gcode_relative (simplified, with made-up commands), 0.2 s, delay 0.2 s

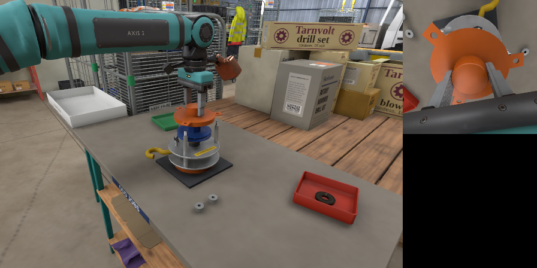R 712 4 206, 0 0 -100, 1 100 0, 52. Base. Camera 260 -521 454, 61 66 -43, 74 -67 2

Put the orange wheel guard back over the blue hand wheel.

G91 G1 X0.2 Y-0.1 Z-11.5 A0.0 B0.0 C0.0 S42.1
